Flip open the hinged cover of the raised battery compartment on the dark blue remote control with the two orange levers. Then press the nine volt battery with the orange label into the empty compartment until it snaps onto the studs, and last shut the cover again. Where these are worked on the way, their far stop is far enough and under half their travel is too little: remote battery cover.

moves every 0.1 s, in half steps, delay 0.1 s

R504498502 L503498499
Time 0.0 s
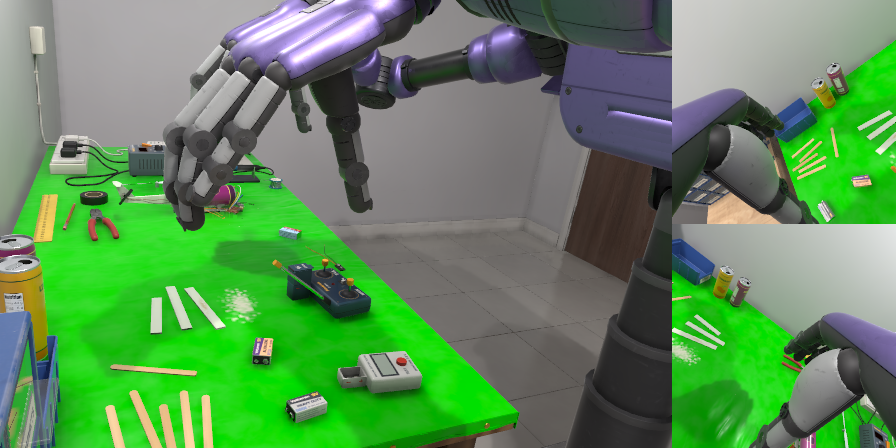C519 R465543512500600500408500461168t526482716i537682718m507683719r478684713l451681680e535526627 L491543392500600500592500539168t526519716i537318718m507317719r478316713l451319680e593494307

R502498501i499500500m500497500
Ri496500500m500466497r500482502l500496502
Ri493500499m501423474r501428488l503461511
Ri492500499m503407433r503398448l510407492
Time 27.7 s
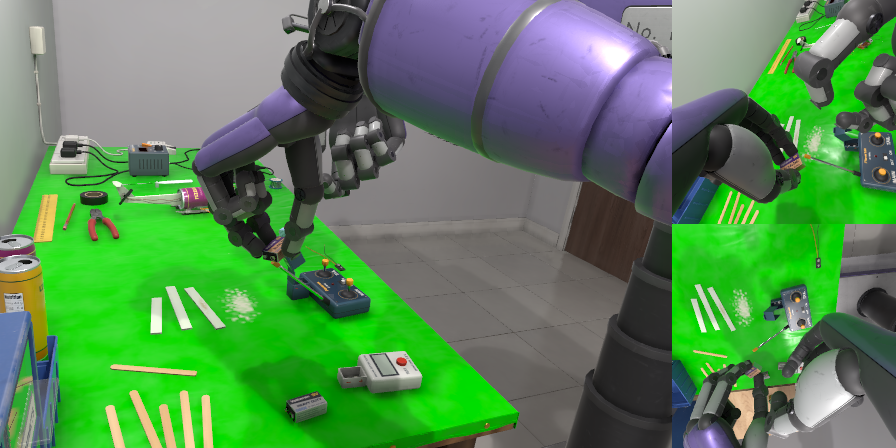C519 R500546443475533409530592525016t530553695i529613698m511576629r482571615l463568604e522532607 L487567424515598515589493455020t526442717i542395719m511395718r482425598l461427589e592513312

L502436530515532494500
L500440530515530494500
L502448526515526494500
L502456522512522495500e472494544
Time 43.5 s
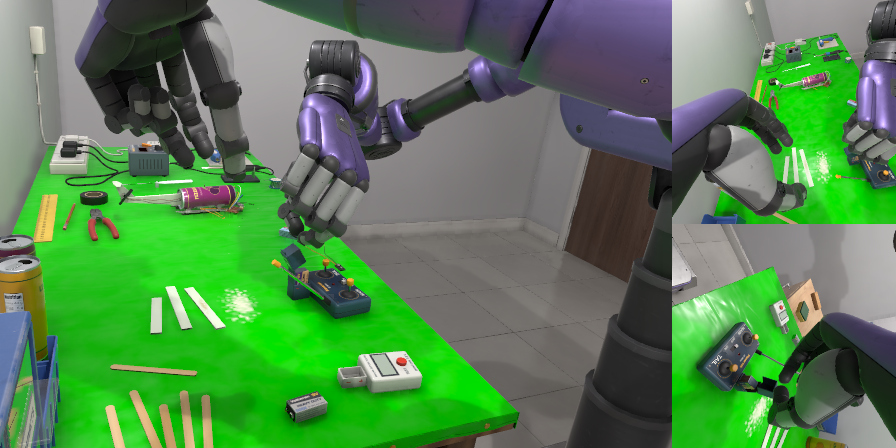C519 R491581459455587480550506413000t529564696i531598699m511576629r483570616l462569604e536557605 L466538414529593522567497426073t527468717i541369719m511368719r483429615l463432604e577496335

R468524480490500515500t500502500i500500499m499501501r499500500l501500500
R480534487t500502500i500498499m500501500r500500499l501500499
R491540495t500504498i500496498m500500495r500501496l500501496
R508534507t500501500i500500501m499500501r500500501l500500501
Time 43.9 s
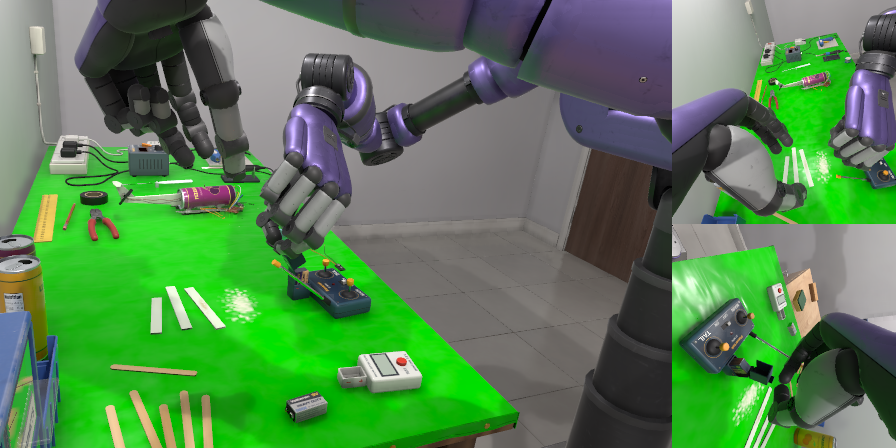C519 R483586453448582476549506413000t529566695i532597698m511576629r483570615l463569604e538561603 L466538414529593522567496426073t527468717i541369719m511368719r483429615l463432604e577496335

R524524515t500500501
R529504518l500499502
R531492519499500502500i501501500l500500501
R531488519m499500500
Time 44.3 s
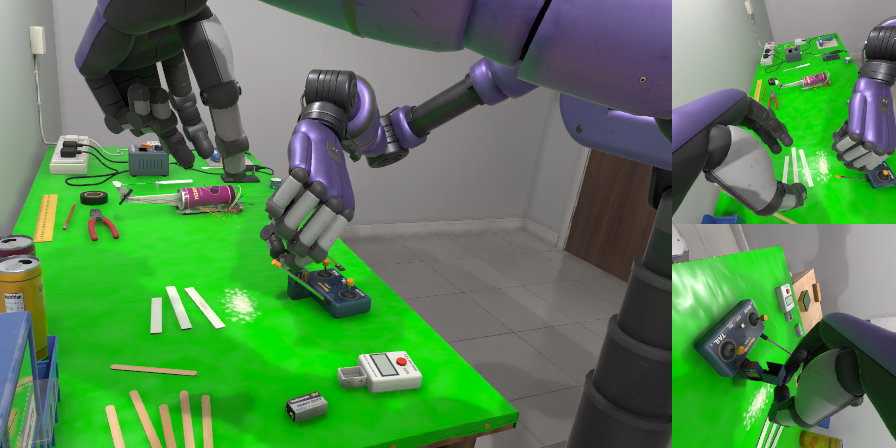C519 R486591455447581476549506413000t529567696i532598699m510576630r483570616l463569604e542562607 L466538414529593522567496426073t527468717i541369719m511368719r483429615l463432604e577496335

R531494519l501500500
R524500515503500495500
R518502510506500489500
R512504507508500489500
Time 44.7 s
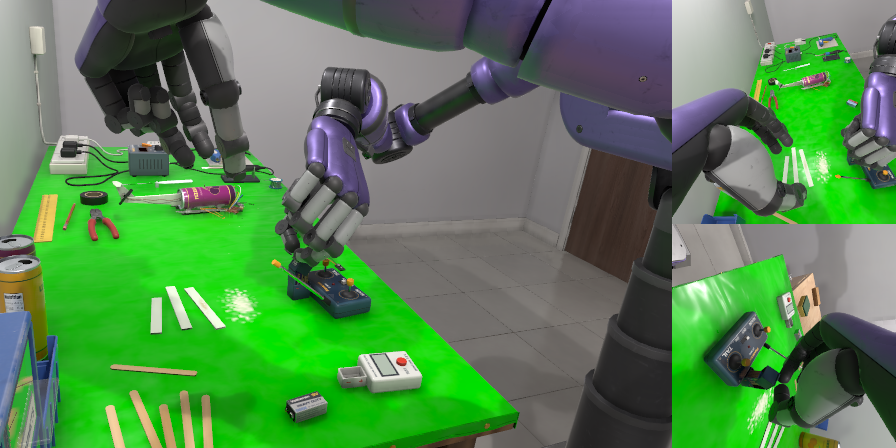C519 R491589459447581475549505413000t529567696i533598698m509576630r483570616l463569604e544561612 L466538414529593522567496426073t527468717i541369719m511368719r483429615l463432604e577496335

R511504506508500489500i501500500
R511504506507500488500
R509504505506500489500i499500500
R507506504505500491500e485510469
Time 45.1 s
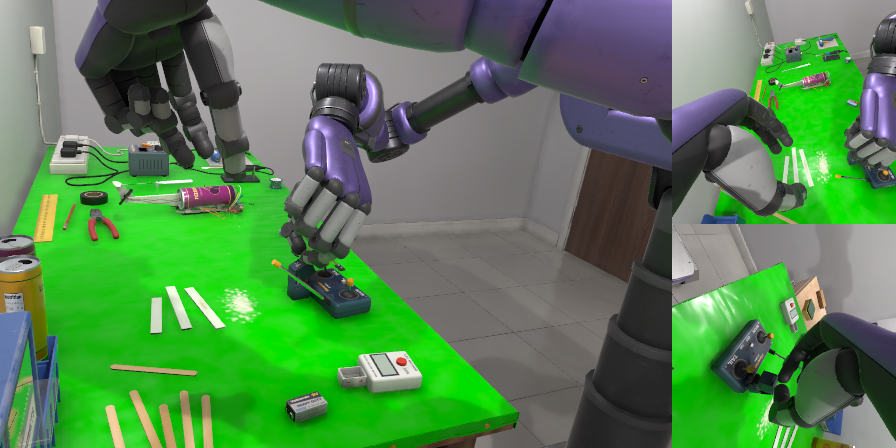C519 R494591460454586480549506413000t529567696i534598698m509576630r483570616l463569604e542560610 L466538414529593522567497426073t527468717i541369719m511368719r483429615l463432604e577496335

R507508504507500492500
R505512503506500494500
R503512504503500495500
R505518503502500496500
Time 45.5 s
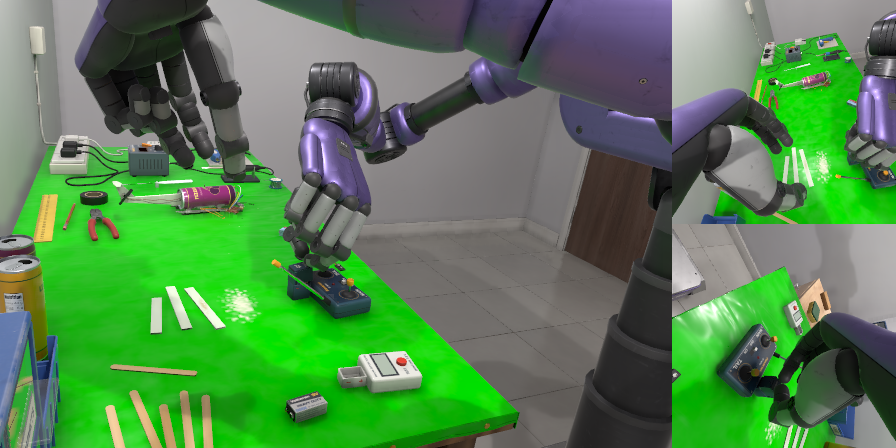C519 R495593461459590483550506414000t529567696i533598698m509576630r483570616l463569604e540560607 L466538414529593522567496426073t527468717i541369719m511368719r483429615l463432604e577496335

R504524505
R504532505m499500500
R503534504i500502503
Ri499504503
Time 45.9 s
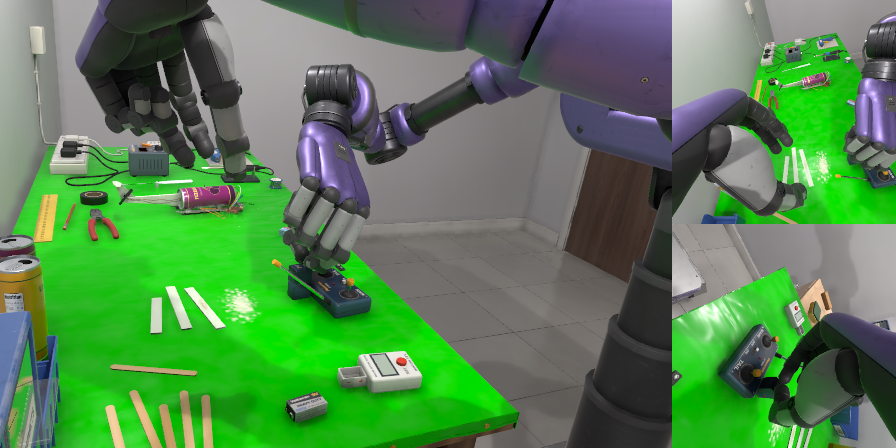C519 R496595461460590483550506414000t529567695i533596695m509576629r483570616l463569604e540561607 L466538414529593522567496426073t527468717i541369719m511368719r483429615l463432604e577496335

R503534506t501502499i500502502m500501499r500500498l500500499
Rt501505499i500499501m501500495r500500495l501500495
R503532506t502508498i500496500m501499494r500500495
R503526506t502508498i500496501m500500496r500500496l501501497 Lt500505500i500495500m500495500
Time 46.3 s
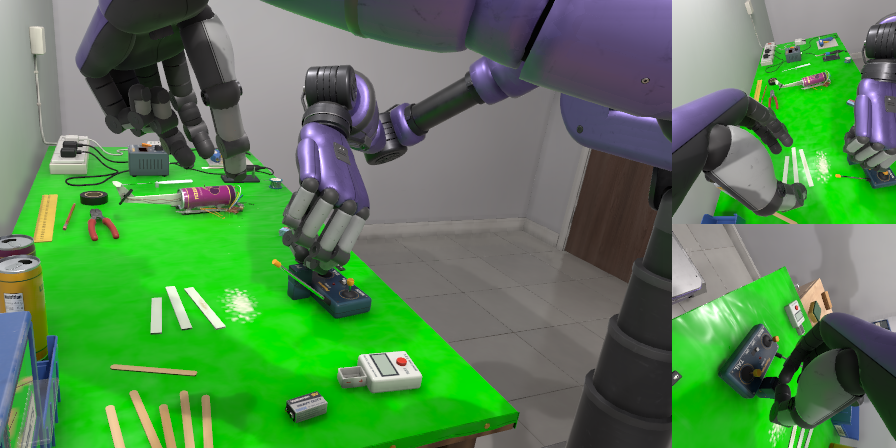C519 R496595461461590483550506414000t528568694i533594693m509576628r483570614l463569602e540561607 L466538414529593522567496426073t527468717i541369719m511368719r483429615l463432604e577496335

R502508505t501489513i496514516m501500500r500500499l501500500 L501494503t500513500i500486500m500487500
R502486505t495454526i493556529m501500504r500500503l500500503 L502492501t500521500i500479500m500480500
R502460505t500423524i493580525m501500504r500500504 L502490501t500525500i500475500m500476500
R506450501t498428509i496587510m500500504l500500503 L502492501t500526500i500479500m500475500
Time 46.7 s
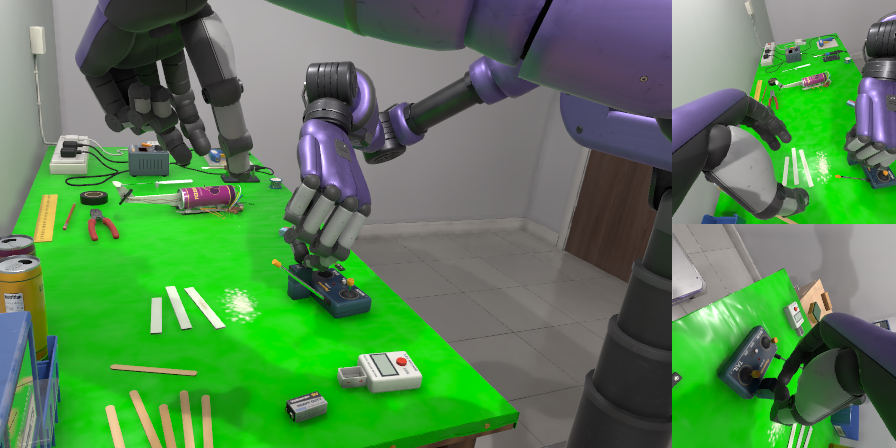C519 R496592461461590484550506414003t526558708i531599706m511575625r483570612l463569601e539560607 L466538414529593522567496426099t526480717i541355719m511355719r483430615l463432604e577496335

R516424500t502457497i500537495m500501503r500501502l500500502 L503492499t501520501i500477500m500475500
R533412502 L506488501t501513500i500483500m500479500
R539418503t501492498 L505488503t500513498
R535434503 L502492501i500497500
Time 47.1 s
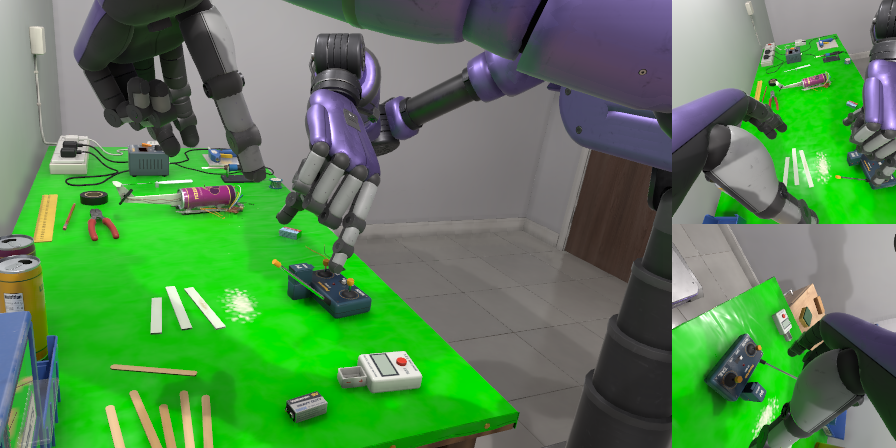C519 R499578462460590483550506414119t526485717i526683717m511576630r483570615l462569604e534555606 L466536414529593522567496426159t527509718i541324719m511322719r483430615l463432604e576495335

R527450501e479494471 L500494500i500496499
R522464501 L504492500
R513478500 L505492503
hold
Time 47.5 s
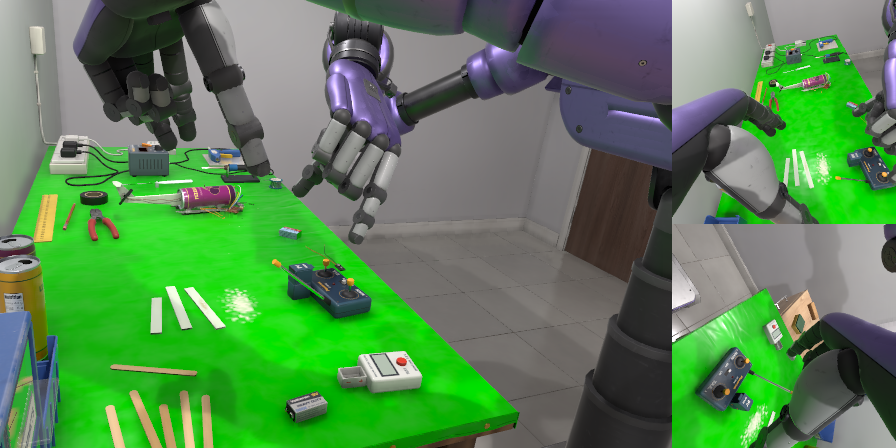C519 R505567462460590483550506414123t526481716i526683717m511576630r483571615l462569604e531552603 L466535414529593522567496426168t526518716i541318719m511317719r483430615l463432604e576494335

hold
hold
hold
hold
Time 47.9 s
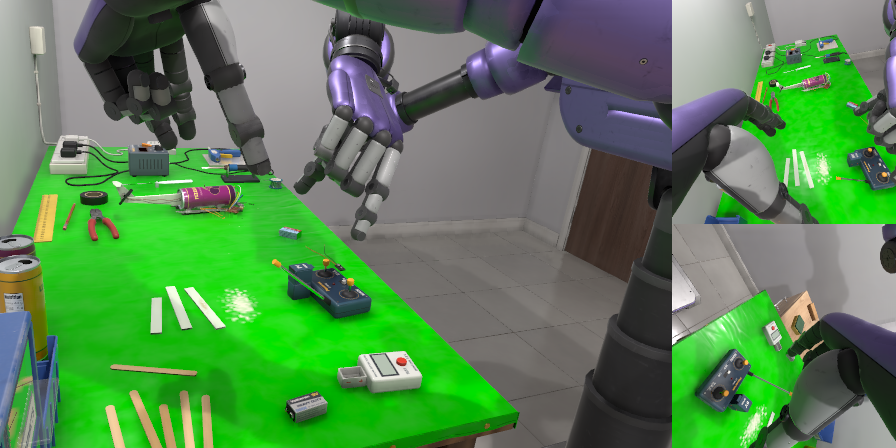C519 R506566462461590484550506414123t526481716i526683717m511576630r483571615l462569604e530552603 L466535414529593522567496426168t526518716i541318718m511317719r483430615l463432604e576494335

hold
hold
hold
hold
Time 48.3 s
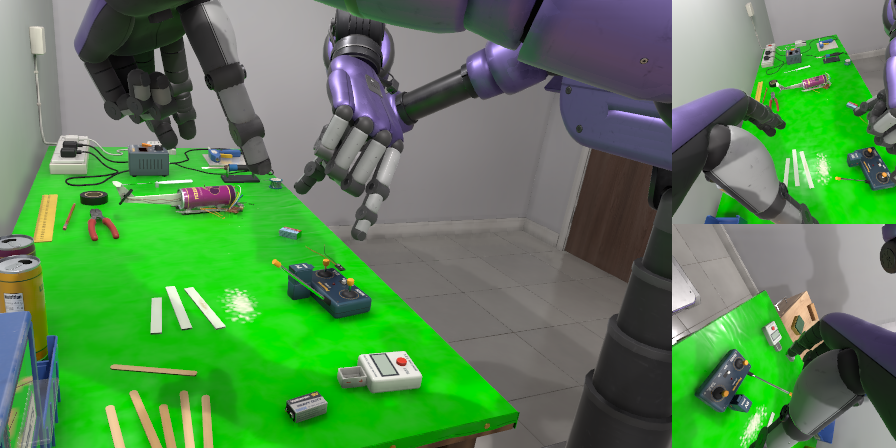C519 R506566462461590484550506414123t526481716i526683717m511576630r483571615l462569604e530552603 L466535414529593522567496426168t526518716i541318718m511317719r483429615l463432604e576494335

hold
hold
hold
hold
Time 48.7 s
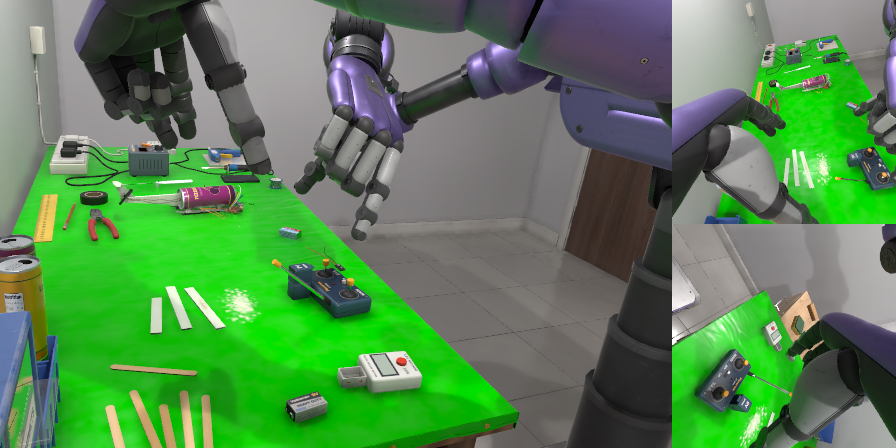C519 R506566462461590484550506414123t526481716i526683717m511576630r483571615l462569604e530552603 L466535414529593522567496426168t526518716i541318718m511317719r483430615l463432604e576494335

hold
hold
hold
hold
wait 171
done
